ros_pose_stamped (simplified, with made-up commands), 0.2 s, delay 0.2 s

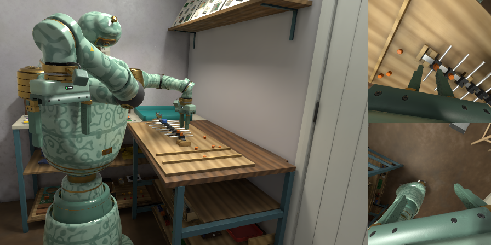R 412 -390 271, 0 0 -100, 0 -100 0, 110. L 304 413 116, 0 0 -100, -95 33 0, 30. Base. Camera 892 -747 440, -44 87 -23, 88 46 6
right_pose: {position: {x: 0.4116, y: -0.3896, z: 0.2712}, orientation: {x: 1.000, y: 0.000, z: 0.001, w: 0.001}}
right_gripper: {position: 0.1100}
left_pose: {position: {x: 0.3041, y: 0.4127, z: 0.1158}, orientation: {x: -0.581, y: 0.814, z: 0.000, w: 0.002}}
left_gripper: {position: 0.0299}
base: {forward: 0.0000, left: 0.0000, turn_left: 0.000}

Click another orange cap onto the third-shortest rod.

right_pose: {position: {x: 0.4118, y: -0.3898, z: 0.2710}, orientation: {x: 1.000, y: 0.000, z: 0.000, w: 0.000}}
left_pose: {position: {x: 0.3685, y: 0.3637, z: 0.1257}, orientation: {x: -0.714, y: 0.700, z: -0.005, w: -0.002}}
